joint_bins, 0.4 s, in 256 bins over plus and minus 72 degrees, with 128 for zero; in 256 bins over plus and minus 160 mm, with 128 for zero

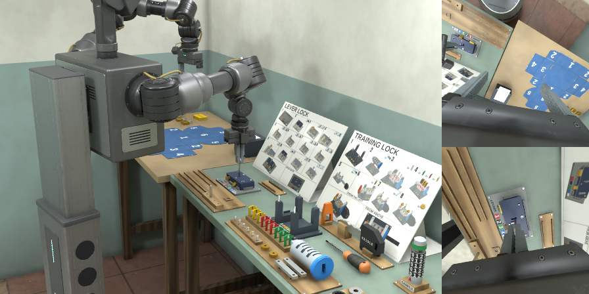R joints 95 -7 -118 66 -65 15 -90, 570 -5 904, 0 0 -100, 97 -25 0, 3. L joints 130 28 -127 90 -75 35 145, 561 293 1158, 0 0 -100, 0 100 0, 110. Torso joints 771. Base. Camera -725 -1514 1609, 59 74 -31, 78 -62 0

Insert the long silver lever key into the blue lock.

126 128 127 127 129 127 127 0 128 128 128 128 128 128 128 255 128 128 128 128
